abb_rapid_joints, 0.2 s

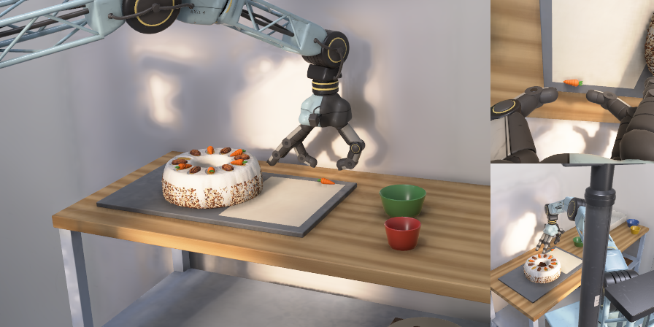R joints 16 75 17 43 -18 64 -119, 967 -164 53, 0 1 -100, -42 91 1, 47, tips 0 -36 158, 30 124 157, 0 34 160, -30 125 157. Torso joints 606. Base. Camera -303 -1434 669, 60 74 -32, 76 -64 -6
MoveAbsJ [16.4,74.9,17.2,42.9,-17.8,64.2,-118.7], vmax, fine, tool0;
g_MoveTo 47.3;
Set_thumb [0.0,-36.5,157.9];
Set_index [30.3,124.3,156.9];
Set_middle [0.0,34.1,159.8];
Set_ring [-30.3,124.8,156.8];
Set_torso [606.1];
Set_base [0.0,0.0,0.0];

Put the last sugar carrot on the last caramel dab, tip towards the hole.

MoveAbsJ [16.3,75.1,17.0,43.4,-17.9,63.3,-118.3], vmax, fine, tool0;
g_MoveTo 47.8;
Set_thumb [0.0,-36.4,158.0];
Set_index [30.3,124.0,157.4];
Set_middle [0.0,34.2,159.8];
Set_ring [-30.3,124.6,157.1];
Set_base [0.1,0.0,0.0];
